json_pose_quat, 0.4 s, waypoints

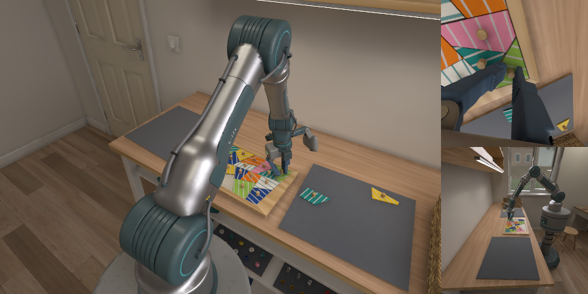R 610 -129 868, 12 -14 -98, 60 -78 18, 17. Base. Camera -176 -191 1580, 72 30 -62, 38 -92 -1
{"arm": {"position": [0.610, -0.129, 0.868], "rotation": [0.086, 0.942, 0.323, 0.036], "gripper": 0.017}, "base": [0.000, 0.000, 0.000]}

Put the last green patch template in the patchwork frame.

{"arm": {"position": [0.610, -0.134, 0.889], "rotation": [0.086, 0.942, 0.321, 0.035]}}
